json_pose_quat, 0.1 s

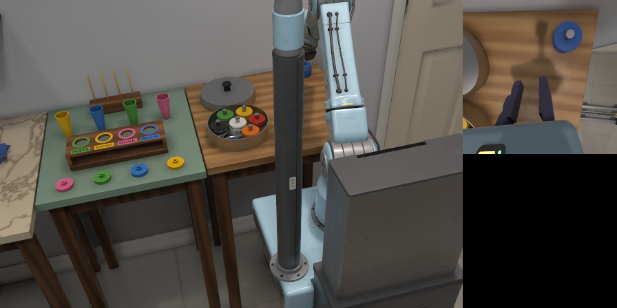R 694 -91 967, 44 10 -89, 23 -97 0, 28. Base. Camera -740 396 1798, 77 -12 -63, -21 -97 -8
{"arm": {"position": [0.694, -0.091, 0.967], "rotation": [0.027, -0.966, -0.111, -0.231], "gripper": 0.028}, "base": [0.000, 0.000, 0.000]}

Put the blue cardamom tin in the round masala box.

{"arm": {"position": [0.732, -0.128, 0.965], "rotation": [0.023, -0.966, -0.086, -0.241]}}
